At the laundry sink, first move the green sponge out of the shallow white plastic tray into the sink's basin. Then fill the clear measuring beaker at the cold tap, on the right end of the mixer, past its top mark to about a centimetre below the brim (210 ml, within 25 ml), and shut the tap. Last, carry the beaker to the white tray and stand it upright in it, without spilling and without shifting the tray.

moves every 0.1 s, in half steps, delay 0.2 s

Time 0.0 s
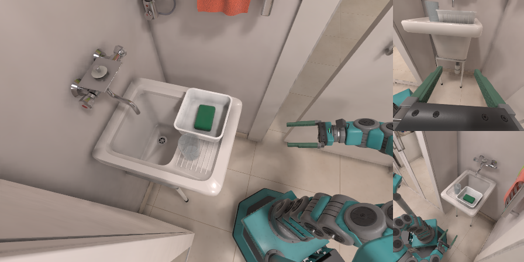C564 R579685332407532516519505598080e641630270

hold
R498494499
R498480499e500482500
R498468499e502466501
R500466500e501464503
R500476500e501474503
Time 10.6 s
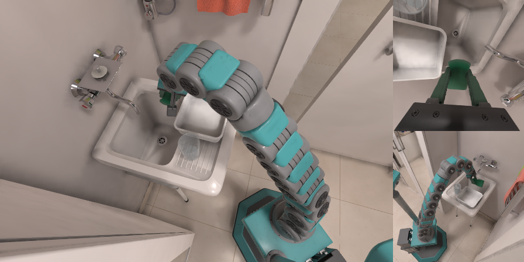C564 R469636347471589535407466510037e534600293

R453588507477508498500
R467598503478508496500
R478600503479510493500
R487600502478510490500
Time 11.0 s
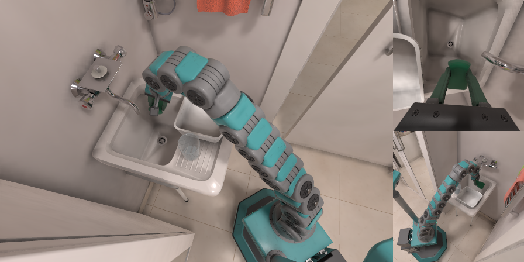C564 R453657350471594518408467522037e522611307

R492604504480510491500
R499600504482508491500
R504600499484506490500
R504602501486506491500
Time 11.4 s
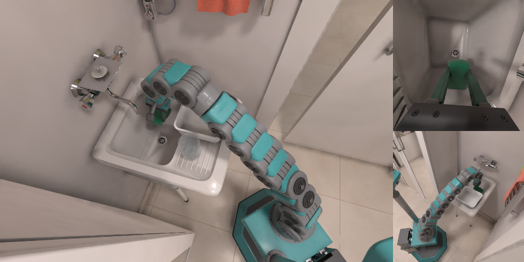C564 R450681351478598505408478533037e516620314

R506602500488506492500
R510600501490506492500
R510590501492506493500
R510578501494504494500
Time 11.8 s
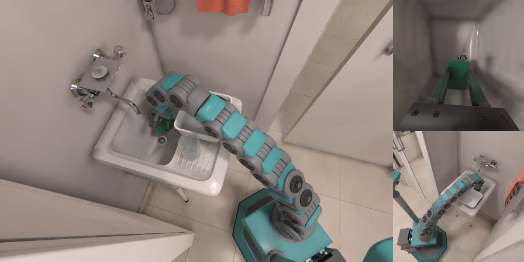C564 R451701352485599496409488539037e511629319

R506554500497502497500
R504534499498502499500
R504516499
hold
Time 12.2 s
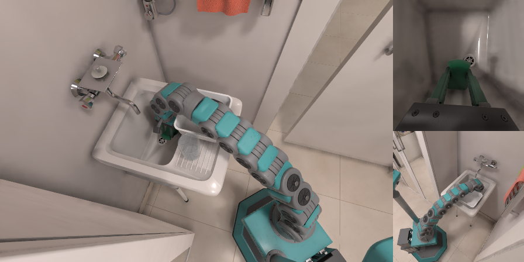C564 R452719352489599491410494542037e508637323

hold
hold
hold
hold
R501496498
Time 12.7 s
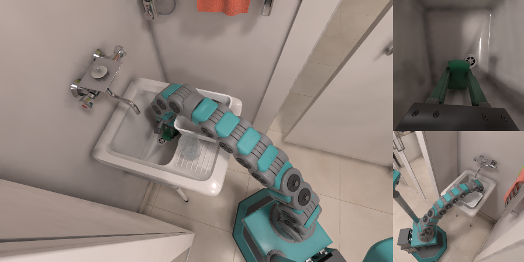C564 R453721352489599491410494542037e508637323

hold
R501496498
hold
hold
R500498500500500500531
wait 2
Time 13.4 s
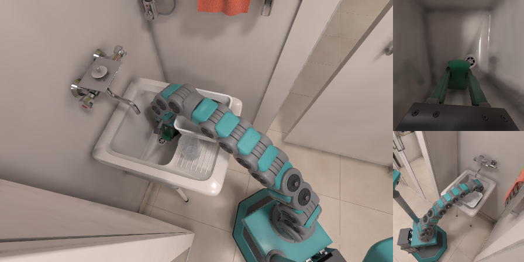C564 R452721352489599491410494542037e508637323

hold
hold
hold
R503498499
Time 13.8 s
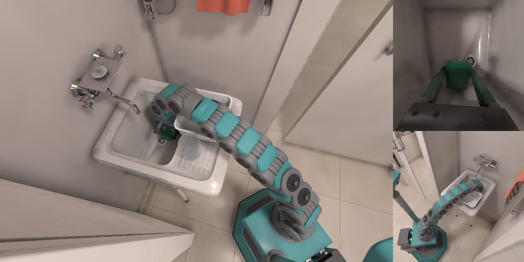C564 R452721352489599491410494542063e508637323

hold
hold
hold
R499482502504500501500
R497462508507502505500
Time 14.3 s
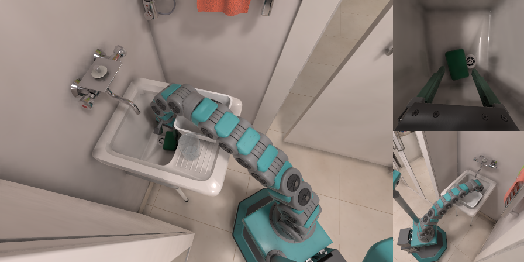C564 R452721352489599491410494542068e508637323

R494438511512504508500
R491422514515504512500
R490406516519506513500
R489396519522506514500
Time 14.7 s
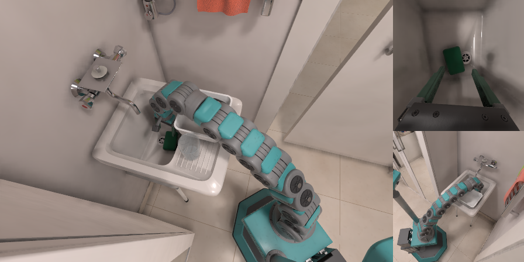C564 R451711354485599498411487544068e510633320

R491390520524506517500
R493392521521506518500
R495392520520506520500
R498390518522506523500
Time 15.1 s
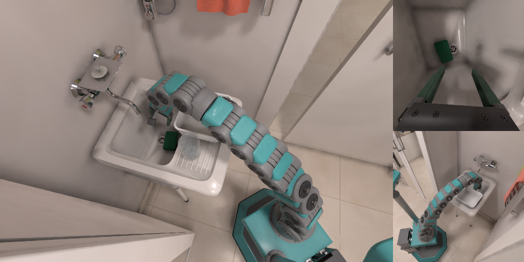C564 R449688358474595515415470544068e516622312

R502386518524506523500
R502390518523506525500
R500388517522504527500
R502388518522504527500
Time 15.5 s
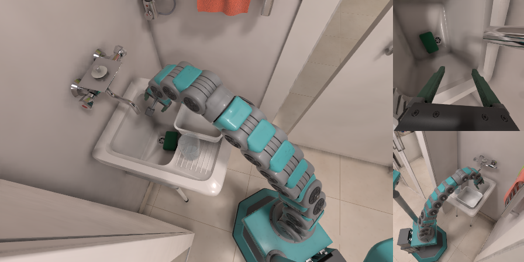C564 R448667361462588529423452542068e524613305

R499390521524504528500
R497390520523502530500
R490394522523500530500
R482402527523500530500
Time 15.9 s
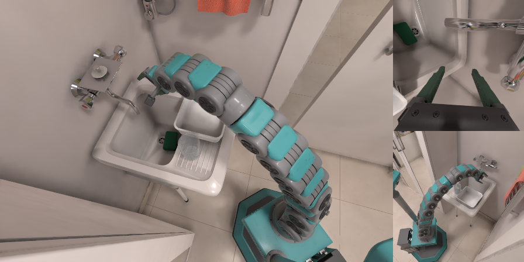C564 R447640366445569546438429532068e532605298

R470418532522500529500
R458432534520500526500
R447456534519500524500
R440480536514498520500
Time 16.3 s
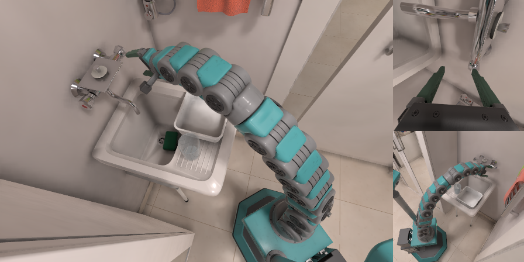C564 R442620372432548555454413519068e536603296

R444500537509498512500
R454514534
R465518528
R476512519501500503500
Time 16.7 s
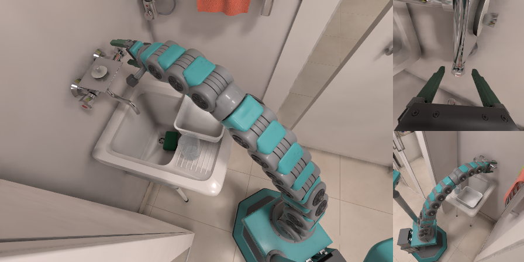C564 R430617381428536559463408512068e528609303

R490506509
hold
R502498501
hold
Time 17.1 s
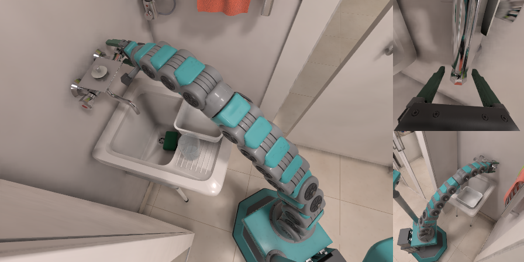C564 R425619384427535559464407511068e523614308

hold
hold
R503496499500500500460
R503496499500500500460
R503498499500500500460
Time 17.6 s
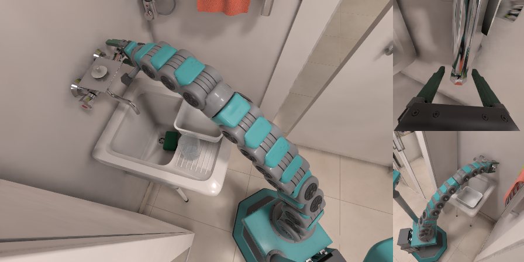C564 R425619384427535559464407511068e523614308

hold
hold
R503496499500500500466
hold
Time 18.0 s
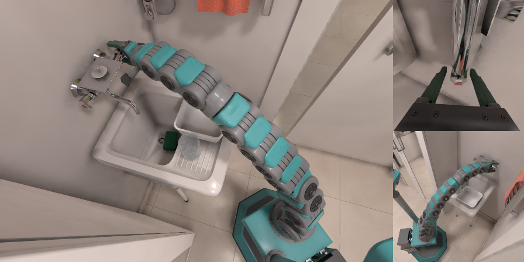C564 R425619384427535559464407511054e522614308

hold
hold
hold
R503498499502500505500
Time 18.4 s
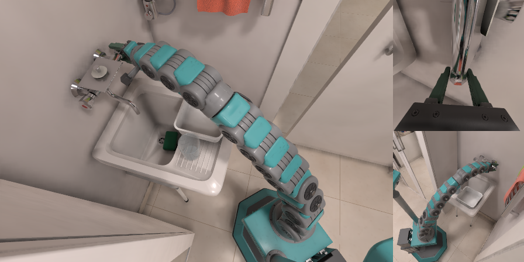C564 R425619384427535559464407511040e522614308

R503496499504500512500
R502494501507500517500
R503494499507500522500
R503492499508500526500
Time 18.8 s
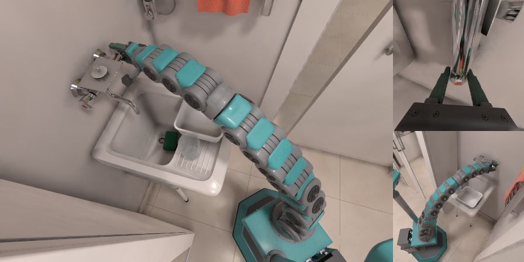C564 R425619384425530559469405510040e524613307

R503492499509498529500
R503492499509500529500
R503492499508500526500
R504492501506500524500
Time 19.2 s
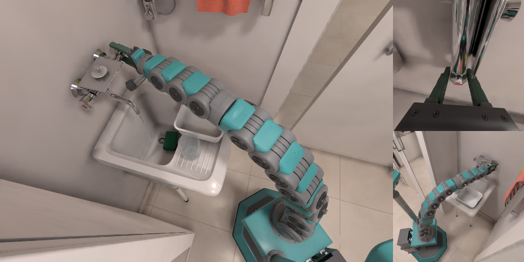C564 R424618384421511560489401503040e527613304

R504494499506500519500
R503496499504500514500
hold
hold
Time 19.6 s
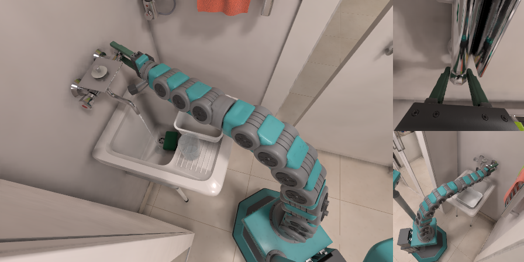C564 R424617384421495561505400498040e530616306

R504498501500500500540
hold
hold
R503496499
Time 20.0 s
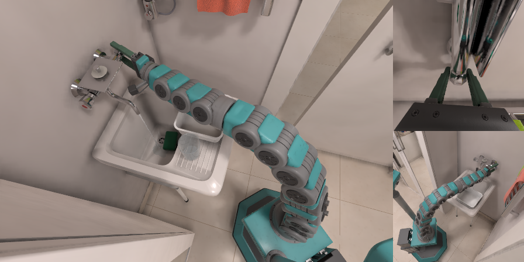C564 R424617384421494561506400498041e530617307

hold
hold
hold
hold
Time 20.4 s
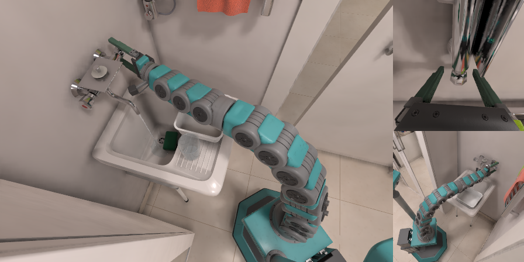C564 R424617384421494561506400498077e530617306

R505496498
R517498489
R533500478
R555504460497498501500
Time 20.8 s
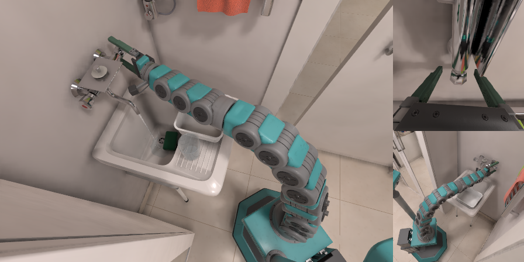C564 R425617384421494561506400498080e530616306

R571504445492498499500
R582502430480498495500
R585504422465498492500
R583508417451496489500
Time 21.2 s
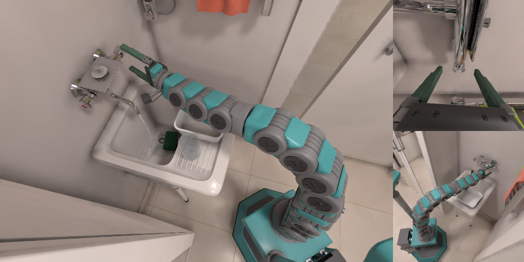C564 R437618374420496560506400502080e542612301

R579506416445496489500
R573506415441498486500e548460419
R566508417440498485500e535466436
R565506419441500486500e530470451
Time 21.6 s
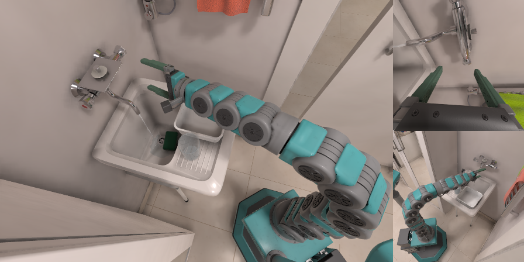C564 R453620358420518557501405532080e558601281

R560510420440500483500e522474468
R557510423440502483500e518476485
R556510420440502483500
R555516422440502483500
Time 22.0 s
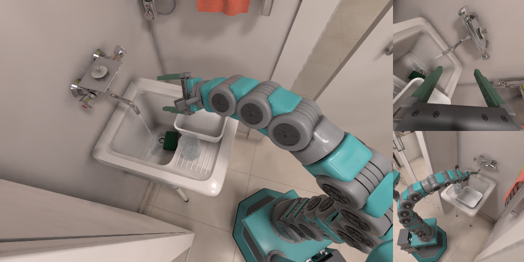C564 R467622340423548542493428569080e565595270

R553522423442502484500
R547532428445502482500
R539540431448502484500
R530558445457500485500
